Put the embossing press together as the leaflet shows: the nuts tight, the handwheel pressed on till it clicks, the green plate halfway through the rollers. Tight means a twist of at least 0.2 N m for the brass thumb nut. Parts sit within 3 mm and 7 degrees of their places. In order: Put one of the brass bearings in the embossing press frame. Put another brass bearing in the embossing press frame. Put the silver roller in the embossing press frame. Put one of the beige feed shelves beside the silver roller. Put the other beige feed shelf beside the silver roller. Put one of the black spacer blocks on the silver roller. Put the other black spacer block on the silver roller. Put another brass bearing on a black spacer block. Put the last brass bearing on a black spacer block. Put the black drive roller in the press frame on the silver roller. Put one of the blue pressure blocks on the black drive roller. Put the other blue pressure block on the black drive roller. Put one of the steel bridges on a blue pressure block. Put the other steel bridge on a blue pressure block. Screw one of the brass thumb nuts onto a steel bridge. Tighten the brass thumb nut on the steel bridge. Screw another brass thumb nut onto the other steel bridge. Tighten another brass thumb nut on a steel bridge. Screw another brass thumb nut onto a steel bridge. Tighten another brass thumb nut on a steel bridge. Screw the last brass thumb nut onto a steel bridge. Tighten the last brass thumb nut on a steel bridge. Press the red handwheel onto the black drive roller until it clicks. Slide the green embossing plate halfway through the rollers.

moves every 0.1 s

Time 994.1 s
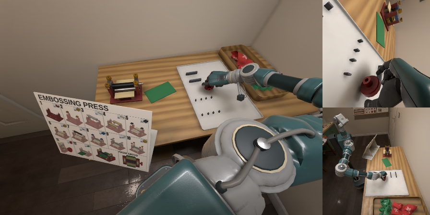C559 R574634366506589545401500512045t515506624i515587625m506543574r490540566l479539559e612552272 E464558

R498497506464500504500
R499498506464500503500
R500500506464500503500
R500502506464500504500
R499505505467500504500
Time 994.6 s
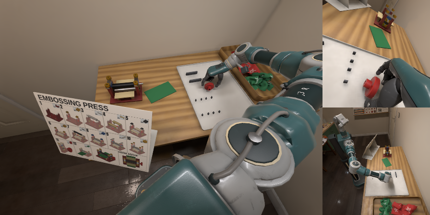C559 R574635367498599483401500513045t515506624i515587625m506543574r490540566l479539559e601553299 E464558

R499507504472500503500
R499507502480500502500
R500506500487500501500
R500503498
hold
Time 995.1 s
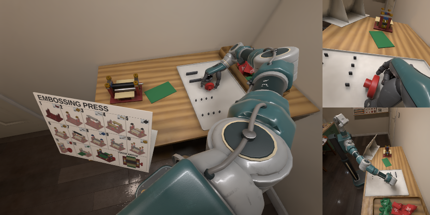C559 R574638367495590458401501513045t515506624i515587625m506543574r490540566l479539559e585561316 E464558

hold
hold
R500498497500501499500t500502500i500497500
R501497496t500505500i500495500
R501496496500501500500i500495500
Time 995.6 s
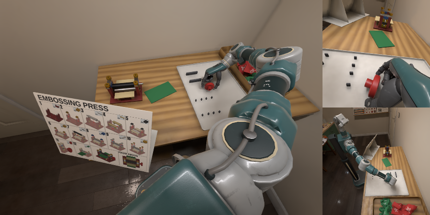C559 R574637367496590458401502514040t515508624i515584625m506543574r490540566l479539559e586560315 E464558

Rt500504500i500495500
Rt500504500i500495500
Rt500504500i500495500
Ri500499500
R500498498t500504500i501495500
Rt500512499i501487499m500500497r500500497l500500498
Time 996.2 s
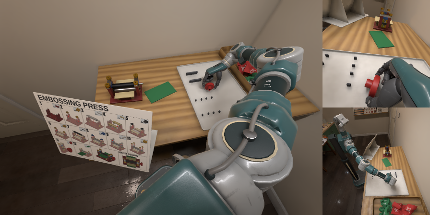C559 R575637367495590458401501514034t515512624i515579625m506543574r490540566l479539559e586560315 E464558

Rt501520497i502479496
R499499498t502522497i502479496m500500497r500500497l501500497
Rt502524496i503477495m500500497r500500497
Rm500500497r500500497l501501498
Rm500500497r500500497l501501498
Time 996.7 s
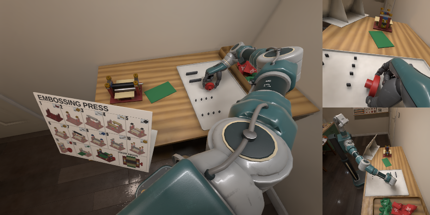C559 R574637367495590458401501514032t515513624i516577625m506544569r490540561l479540555e586560315 E464558

R499498497m500500497r500500497l500500498
Rm500500497l500500498
Rm500500497r500501497l500500498
R499499498
R494493498500502500500m500501498l500501498
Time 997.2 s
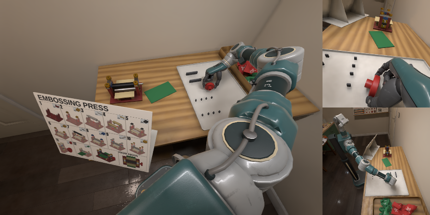C559 R574637367495590458401501514032t515513624i516577625m506544565r490541557l479540552e586560315 E464558

R484483498500505500500
R469479497500510500500m500501498r500501499
R452484496500517500500
R441490496499523500500
R437492497499527501500t503523496r499502499l500501500
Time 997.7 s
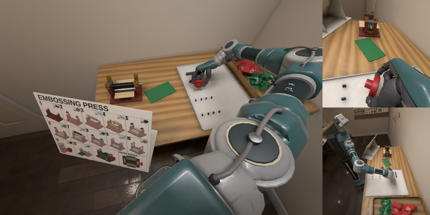C559 R552630367484590460409502541033t515513624i516577625m506545562r490542556l478541551e595555306 E464558

R436492497499529501500
R437494496500531501500
R441494496500530501500
R450495496500526501500
R457495497500522501500
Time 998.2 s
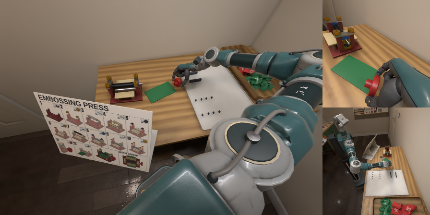C559 R523627367466590472439502579033t516513624i516577625m506545562r490543556l478542551e600553301 E464558

R460496497500520501500
R462496497500518501500
R464496496500516501500
R466496497500516501500
R464496497500516501500
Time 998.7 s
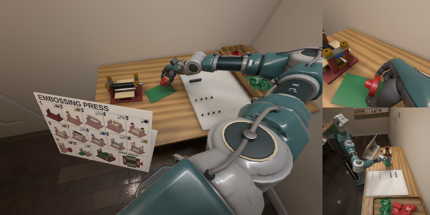C559 R504626366458589483465501594033t516513624i516577625m506545562r490543556l478542551e596554305 E464558

R460497497500516500500
R457497497500517500500
R459502498500515501500
R465507498501512501500e473510523
R479508498501507501500
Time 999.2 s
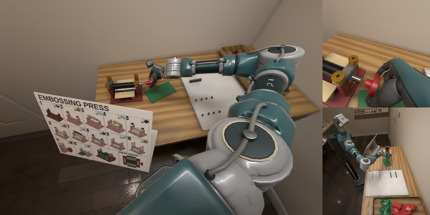C559 R484627366455589494488501599033t516513624i516577625m506545562r490543556l478542551e585559317 E464558

hold
hold
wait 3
R499500499
R500500499
R500500499
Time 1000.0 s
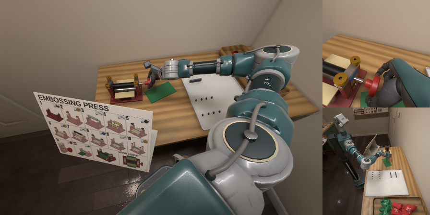C559 R483628366454589495489500599033t516513624i516577625m506545562r490543556l478542551e583560318 E464558

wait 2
R499499498
R497499498499499500500
R495499498
R494499498
R493499498
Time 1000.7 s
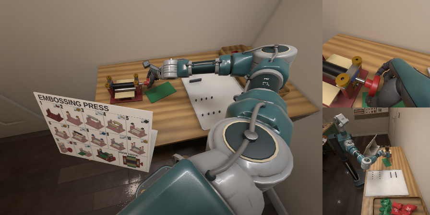C559 R482628366454589494488501599033t516513624i516577625m506545562r490543556l478542551e582560319 E464558

R492499497
R490499497
R488499497
R487499497
R486499496
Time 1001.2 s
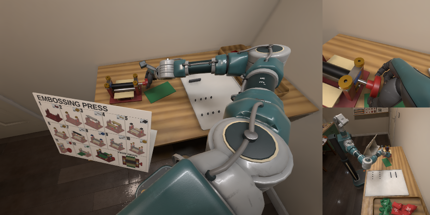C559 R477628366454589494489501599033t513513624i515577625m506545562r490543556l478542551e578561321 E464558

R489500497
R494499497
hold
R495499497
hold
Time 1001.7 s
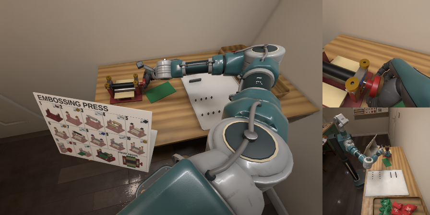C559 R476628366455589494489501599033t514513624i515577625m506545562r490543556l478542551e577562322 E464558

hold
R500499497500500502500
R504499498
R507499498500500502500
R507499499
R506499499
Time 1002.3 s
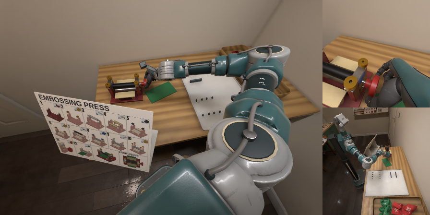C559 R478628365453588494489501599033t516513624i516577625m506545562r490543556l478542551e580561321 E464558

hold
hold
R498499499500500502500
R496499498500500504500
R496499498
